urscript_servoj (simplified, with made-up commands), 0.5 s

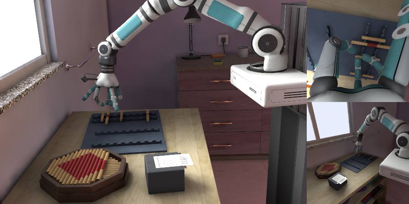R joints 25 53 75 9 48 110, 679 -258 95, 12 7 -99, -77 -63 -14, 22, tips 0 -19 132, 112 -36 129, 11 16 132, -11 15 132, -113 -37 129. Torso joints 713. Base. Camera 649 1249 588, -11 -94 -31, -99 13 -4
servoj([0.4394, 0.9249, 1.3009, 0.1570, 0.8450, 1.9183])
rq_move(219)
set_thumb([0.000, -0.019, 0.132])
set_index([0.112, -0.036, 0.129])
set_middle([0.011, 0.016, 0.132])
set_ring([-0.011, 0.015, 0.132])
set_little([-0.113, -0.037, 0.129])
set_torso([0.713])
set_base([0.000, 0.000, 0.0000])

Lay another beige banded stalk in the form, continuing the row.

servoj([0.5780, 1.1051, 1.0490, 0.1795, 0.9307, 2.3601])
rq_move(220)
set_thumb([0.000, -0.018, 0.132])
set_index([0.112, -0.037, 0.130])
set_middle([0.011, 0.015, 0.132])
set_little([-0.113, -0.036, 0.129])
